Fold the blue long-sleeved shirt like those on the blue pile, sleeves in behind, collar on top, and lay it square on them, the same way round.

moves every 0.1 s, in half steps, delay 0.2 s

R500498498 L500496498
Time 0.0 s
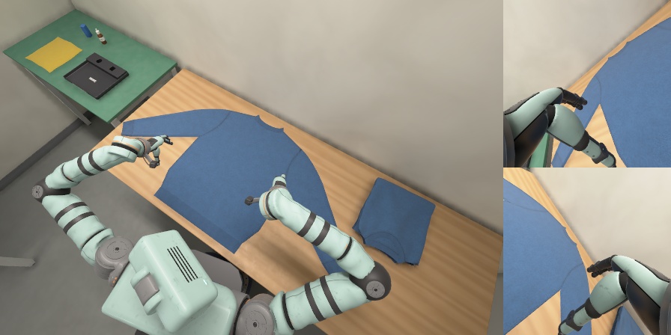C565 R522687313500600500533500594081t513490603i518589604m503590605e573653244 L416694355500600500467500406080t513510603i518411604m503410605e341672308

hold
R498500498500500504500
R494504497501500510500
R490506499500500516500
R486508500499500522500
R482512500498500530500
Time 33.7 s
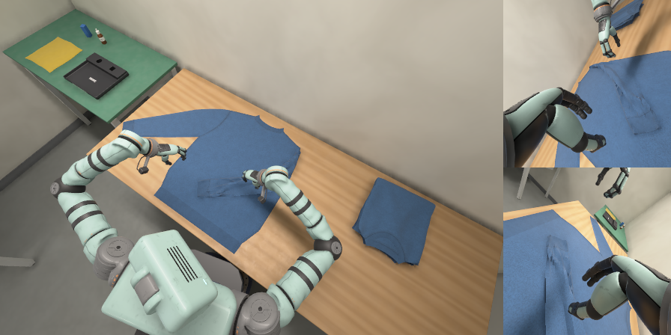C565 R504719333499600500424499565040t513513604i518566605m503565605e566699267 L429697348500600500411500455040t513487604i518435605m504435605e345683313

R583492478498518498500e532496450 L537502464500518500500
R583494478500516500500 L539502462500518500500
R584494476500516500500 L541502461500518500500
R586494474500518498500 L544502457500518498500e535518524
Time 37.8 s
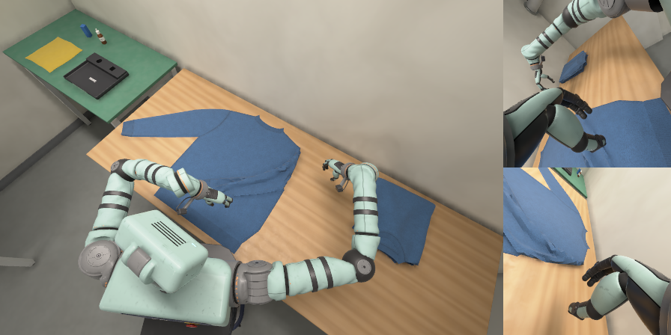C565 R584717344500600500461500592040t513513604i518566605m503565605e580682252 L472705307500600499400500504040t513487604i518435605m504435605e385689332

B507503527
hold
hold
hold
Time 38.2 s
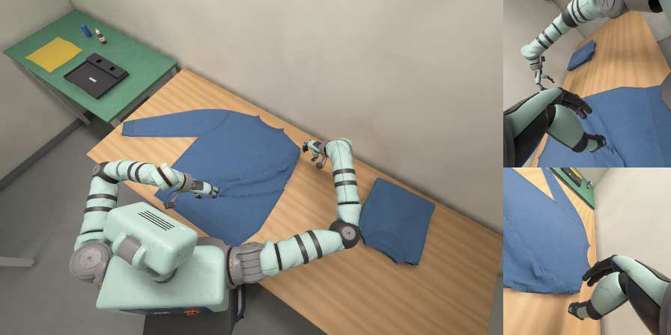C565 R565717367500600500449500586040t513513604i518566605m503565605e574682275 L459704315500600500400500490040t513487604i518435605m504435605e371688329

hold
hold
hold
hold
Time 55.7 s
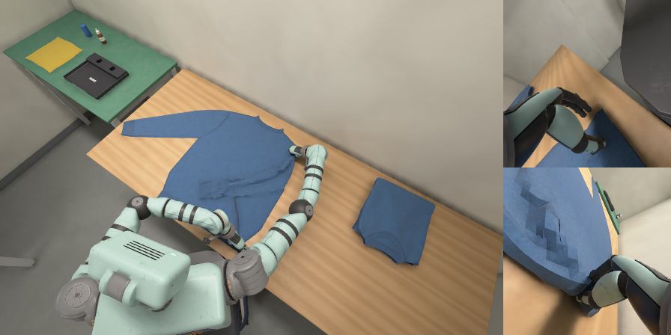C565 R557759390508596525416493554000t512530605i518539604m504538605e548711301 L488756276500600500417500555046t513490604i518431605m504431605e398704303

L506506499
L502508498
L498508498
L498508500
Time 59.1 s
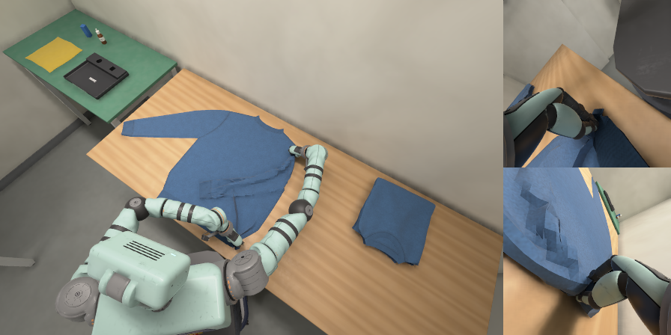C565 R557759390508596525416493554000t512530605i518539604m504538605e548711301 L486759279501600499417502555000t512464604i517465603m503459605e395707303

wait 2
R498496498 L498498498
R498490498 L496492498
R496484500 L494486497
R492480499t505532483i496480488m501489494 L492480497
R490476499t504526489i497484492m501492496 L490478497
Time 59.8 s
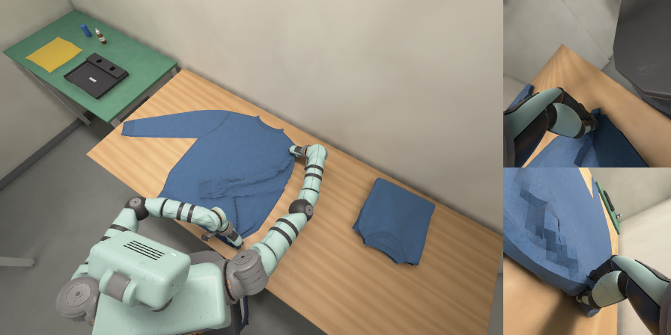C565 R557759390508596525416493554000t512530605i518539604m504538605e549710301 L485759279501600499417502555000t511463603i517465603m502458605e395707303

R492474499t503520492i497488494m501494497 L488476499
R490474501 L488476499
R490478501 L488476501
R490478503 L486478502
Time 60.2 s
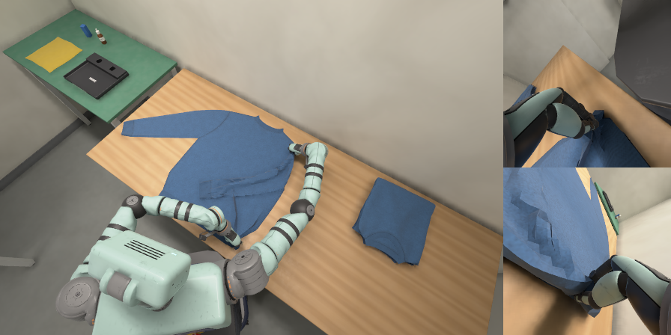C565 R556755391508596525416493554000t512530605i518539605m504538605e549709301 L484755279501600499417502555000t511462603i517465603m502458606e393704304

R488478503 L484480502
R488480503 L484480502
R488482503 L486482502
R490484503 L490486503
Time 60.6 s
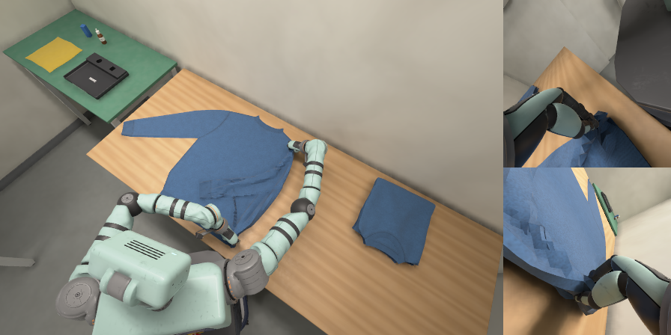C565 R554751392508596525416493554000t513529605i520539604m506539606e550708301 L481751280501600499417502555000t511462603i517465603m502458606e390701305

R492488501 L492490501
hold
L496496498
hold
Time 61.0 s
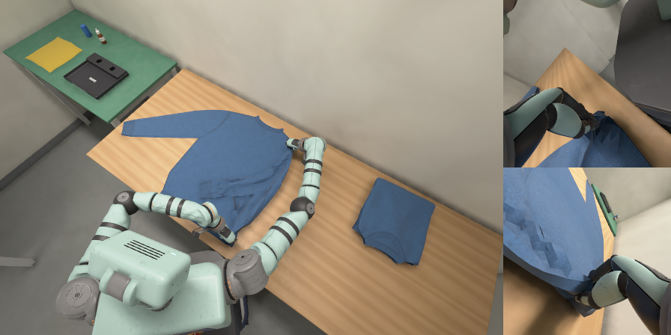C565 R552748394508596525416493554000t513529605i520539604m506539606e549707302 L479748281501600499417502555000t511462603i517465603m502458606e388700306

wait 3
R495494495
R493494493
hold
hold
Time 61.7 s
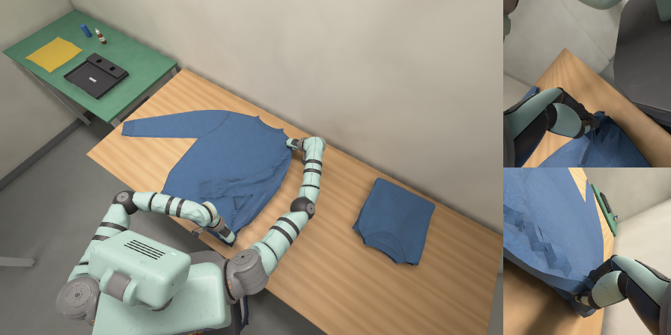C565 R552748393508596525416493554000t513529605i520539604m506539606e549707302 L478748281501600499417502555000t511462603i517465603m502458606e388699306

hold
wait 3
R494490499500500498500 L494492499500500498500
R492482503503500494500 L490486501498500496500
R487476506503502492500 L484480502497500496500
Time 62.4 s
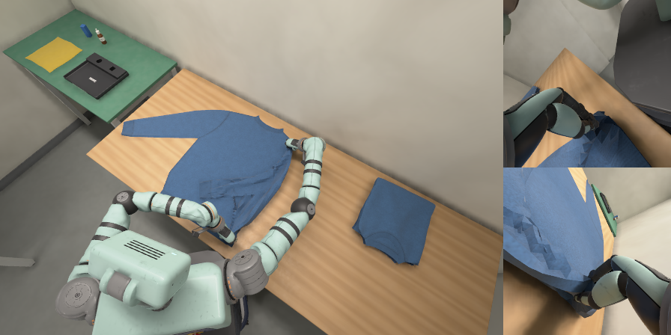C565 R552748393508596525416493554000t513529605i520539604m506539606e550707301 L478748281501600499417502555000t511462603i517465603m502458606e388699306

R483474508501502492500 L479476504497500496500
R478476511503502490500 L475476509497500494500
R476480513503502488500 L472478513495500493500
R474482513503502490500 L470482514493500491500
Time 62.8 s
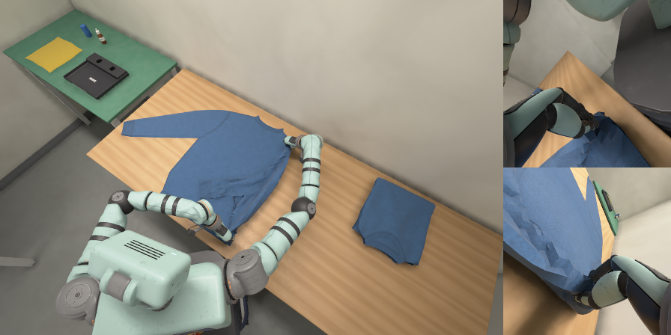C565 R550745395512596526416496555000t513530605i520539604m506539606e550706302 L476745282504600497417505555000t511462603i517465603m502457606e383699306

R472486513503502492500 L468488516493500489500t507468479m503516491
R470490514501502492500 L466490518493500489500
R468490516501502492500 L465492520493500489500
R468494514503502492500 L467496520493500489500
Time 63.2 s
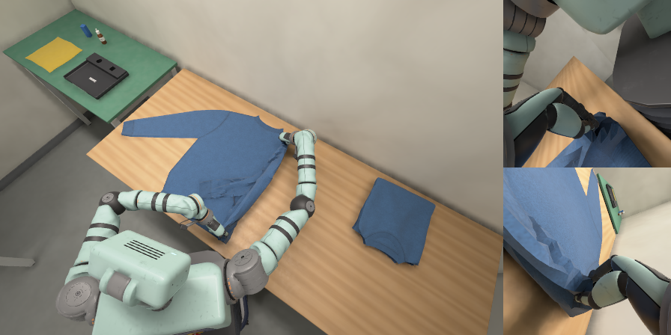C565 R545742398520594528417501556000t513530605i520539604m506539606e549705303 L470741285510599493417512555000t511462603i517465603m502457606e374702305

R470498514505502493500 L468500518493500491500
R472504515505502493500 L468508516493500491500
R472510513505502493500 L470516516493500489500
R472514513505502493500 L470518516493500489500
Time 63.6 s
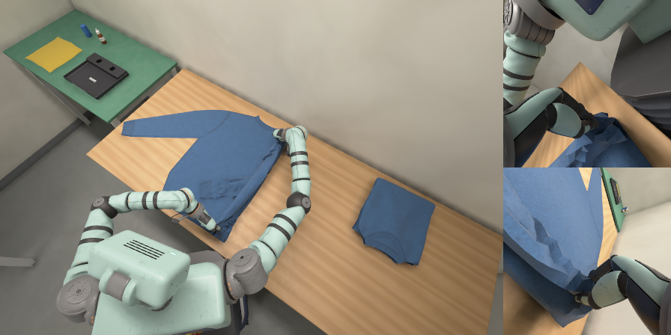C565 R538741403527592529418505558000t513530605i520539604m506539606e545705306 L463740290519597487419523554000t511461603i517465603m502457607e365707302

R472516513505502493500 L472520517493500491500
R474516511503502492500 L474522515495500491500
R477516509503502494500 L476524511495500493500
R481518508505502495500 L478526511495500493500
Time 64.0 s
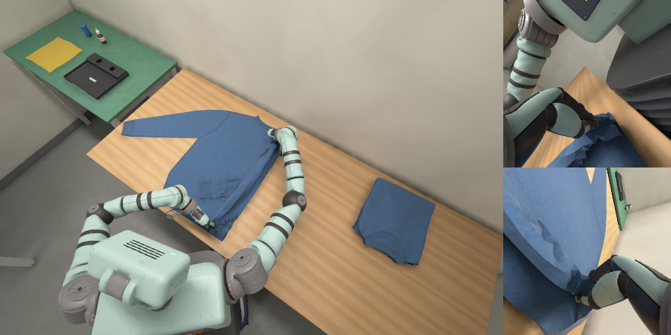C565 R532745407532589531420508559000t513530605i520539604m506539606e542707308 L456744294527595482421533552000t511461603i517465603m502457607e358714297

R481522508503500494500 L481526510497500494500
R483520506503500494500 L481526508497500494500
R483516504 L483524506497500496500
R488514501502502496500 L489520505498500498500
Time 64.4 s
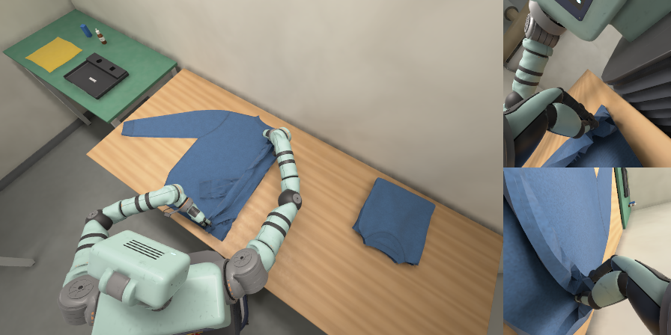C565 R529749409536587533421510560000t513530605i520539604m506539606e538709310 L452750297532592479423538551000t511461603i517465603m502457607e355720293

R494508499 L494514503500500498500
R496502498 L496506500500500498500
hold
hold
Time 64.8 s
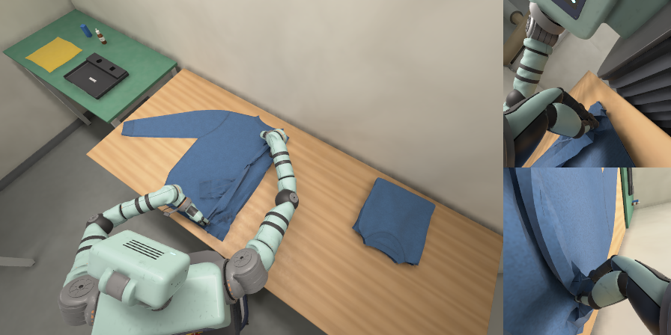C565 R526754411539586534422512561000t513530605i520539604m506539606e536711311 L450756299535591477424542550000t511461603i517465603m502457607e354724290

hold
R498496498
hold
hold
R494494499 L496496500
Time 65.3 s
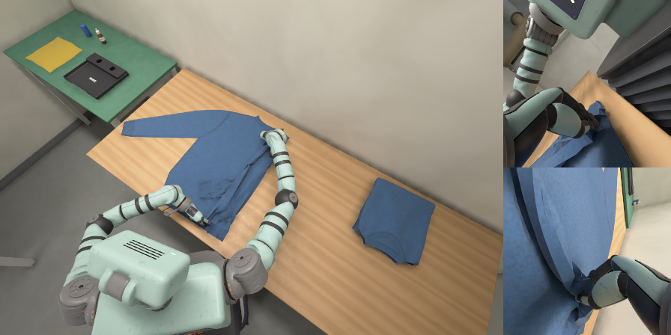C565 R526754411539586533422512561000t513530605i520539604m506539606e536711311 L450756299535591477425542550000t511461603i517465603m502457607e354724290

R492494501 L492496501
R490496503 L490498503
R487496505 L490498503
R485496504 L489498505
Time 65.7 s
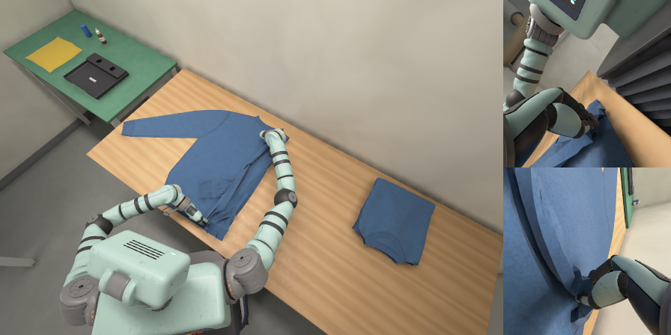C565 R525754411539586534422512561000t513530605i520539604m506539606e535711312 L449756299535591477425542550000t511461603i517465603m502457607e353724290

R485496504 L487498505
R485496504 L487498505
R485498504 L489500505
R487500505 L490502503
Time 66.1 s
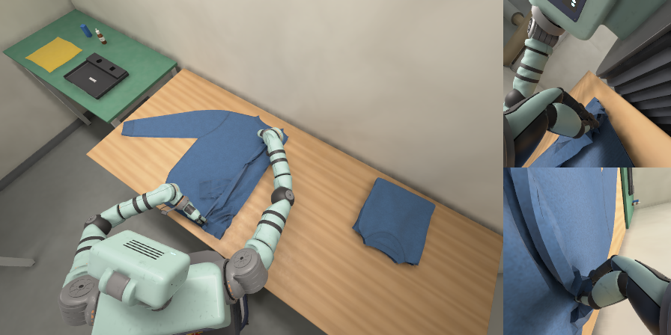C565 R522754413539586533422512561000t513530605i520539604m506539606e532710313 L446756301535591477425542550000t511461603i517465603m502457607e352724289

R490502503 L492502503
R492500501 L494502501
L494502499
hold
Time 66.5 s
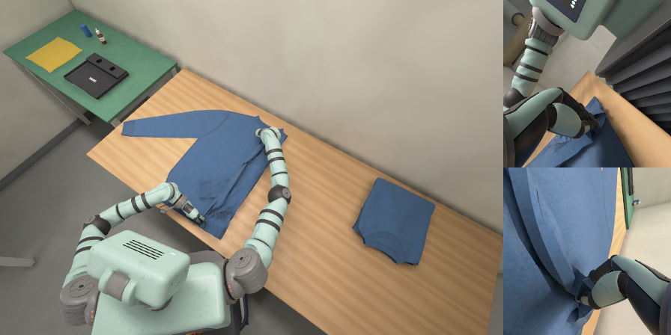C565 R520756415539586533422512561000t513530605i520539604m506539606e529710315 L445757302535591477425542550000t511461603i517465603m502457607e351724289

R497496496
hold
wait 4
R498496498 L498496500t507469480
R496496500t501515494i497494497m498498498 L496496500t506477487i498512492m502511493
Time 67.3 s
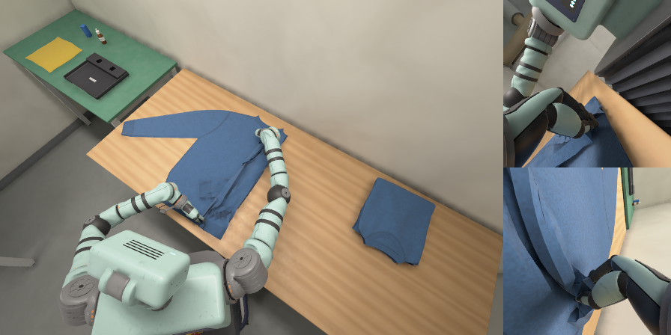C565 R520756415539586534422512561000t513530605i520539604m506539606e528710315 L444757302535591477425542550000t511461603i517465603m502457607e351724289

R492494499t500501498i499507501m498509500 L494496499t503500498i500492501m501495498
R492492499t500488499i499522501m499522501 L492496501t502519502i502475504m501485499
R494492499t500484500m499524501 L492494501t502526502i500475502m500483498
R494494499i499520499m499516499 L494494501t503527502i500483501m500484498
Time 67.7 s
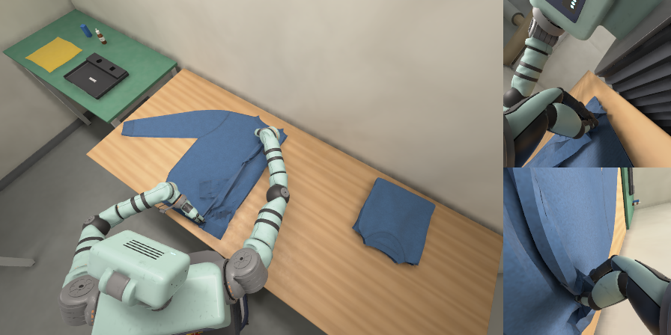C565 R519756415539586534422512561000t512530604i518541605m505540605e527710316 L444757303535591477425542550000t511460602i518463603m504454607e351724289

R492492501t500493500i499509499m499508499 L494494501t501513500i499490499m500491499
R492492501i499504500m499502499 L494494501t500504500m500497500
R492494499 L494494501
R492494499 L494494501t500499500
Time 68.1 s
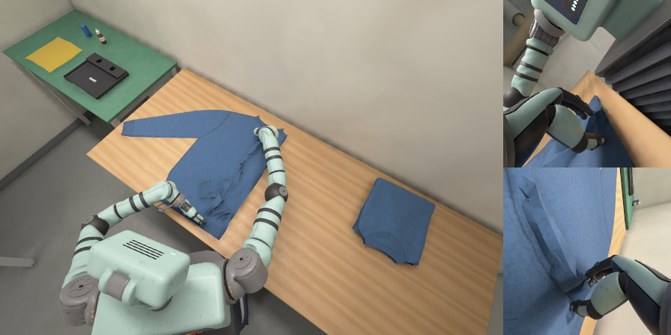C565 R518755417539586534422512561036t512515604i518564605m504563605e526709317 L442756304535591477425542550036t513486604i518439605m504436604e350723289

R492492499 L492492503
R492490501 L492492503
R490488501 L490490503
R488486503 L487484505
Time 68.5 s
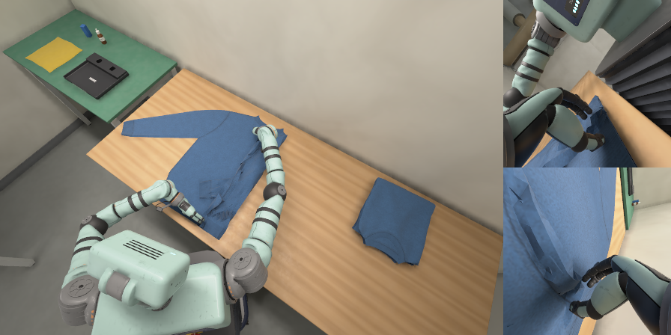C565 R516755417539586534422512561036t512515604i517564605m503563605e524708317 L441756305535591477425542550036t513485604i518436605m504436605e349723289

R488480503 L487478506
R488474503 L487470505
R488466501 L490458503
R490460499 L492454503
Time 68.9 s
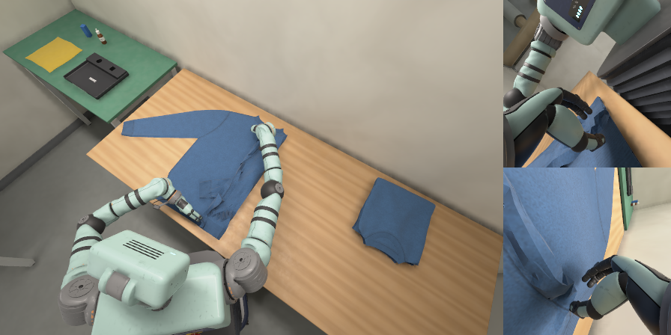C565 R514752419539586534422512561036t512515604i517564605m503563605e522707319 L439753306535591477425542550036t513485604i518436605m504436605e348721289

R494472497 L496468500
R498488496
hold
hold
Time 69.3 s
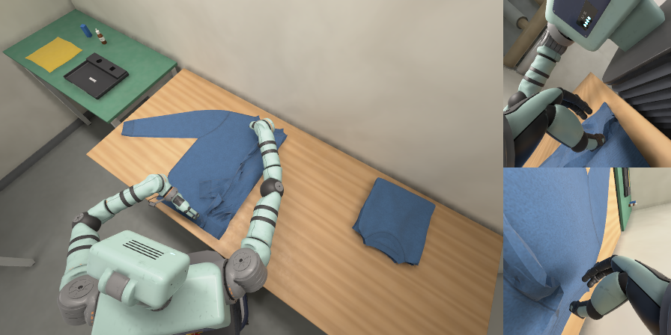C565 R513746420539586534422512561036t512515604i517564605m503563605e521704320 L437745307535591477425542550036t513485604i518436605m504436605e346717290

R499488494498502502500 L496490502502496502500
R497478490497506506500 L493480505503490506500
R498466484497510508500 L491472507503484508500e483468506
R501460478495514511500 L491466511505480511500
R501456474492516513500 L488458513506478513500
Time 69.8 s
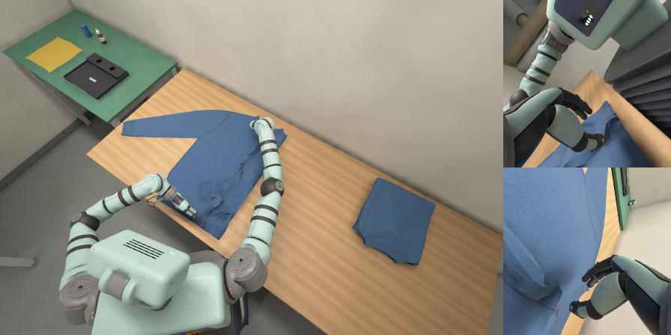C565 R512745419538587532423511562036t512515604i517564605m503563605e522703320 L437743308534592479422540548036t513485604i518436605m504436605e345715290

R501452472492516515500 L486456514506474515500
R504450470492516515500e525482493 L484456516508472517500
R504452466492518515500 L486458518506474515500
R504456464494522515500 L486460518503472512500
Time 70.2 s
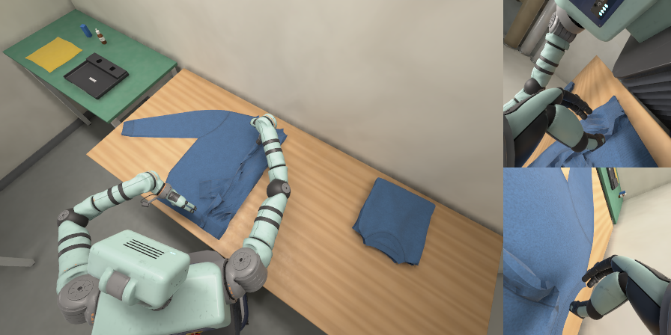C565 R513737415534591524429508569036t512515604i517564605m503563605e528702318 L434736311529595487413531537036t513485604i518436605m504436605e339705291

R505458462496526514500 L484460518501470510500
R507458459499530512500 L483460520501470508500
R508458455499530510500 L483460520499470506500
R510460451499530510500 L483460520499470506500
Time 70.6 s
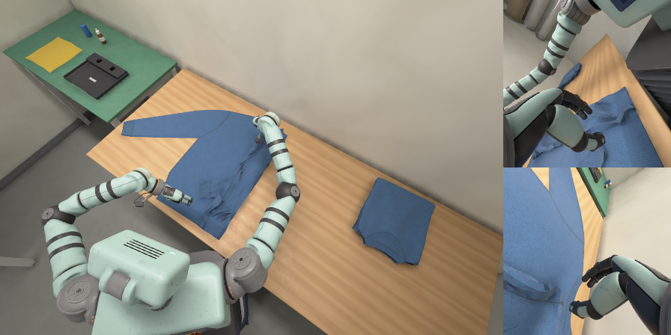C565 R514727407525596515442503581036t512515604i517564605m503563605e537699314 L430727316519598496403519515036t513485604i518436605m504436605e335693291

R512460449499530512500 L483462520499470506500
R514460447499530512500 L483464522499470506500
R517462446497530512500 L483464522499470508500
R517462442497530512500 L483462522499468508500
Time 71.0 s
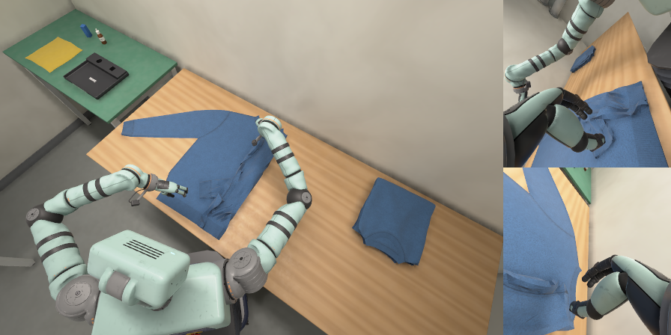C565 R516718397520598509462499593036t512515604i517564605m503563605e546697308 L427719321515599499401514492036t513485604i518436605m504436605e333684289

R520462438499530510500 L483462522499468506500
R522462434499530510500 L483464522499470506500
R523464430497530512500 L483466522499470508500
R523466428497530512500 L483466524499470508500
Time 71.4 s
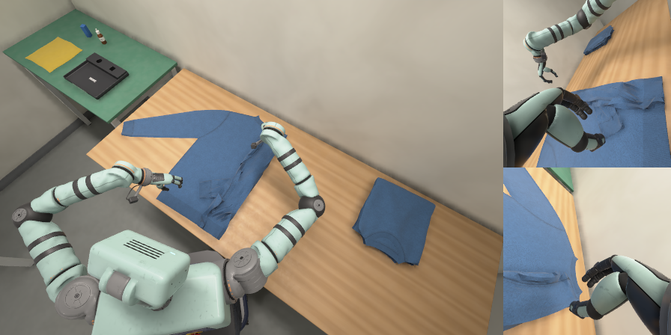C565 R520711384514599505485498599036t512515604i517564605m503563605e556691300 L423711327509600501406509468036t513485604i518436605m504436605e332674287

R525466428499530512500 L481466524499470506500
R525468430499528510500 L483468520499472506500
R522474436497524508500 L486472518499476506500
R518478448497520508500 L488480515500480504500
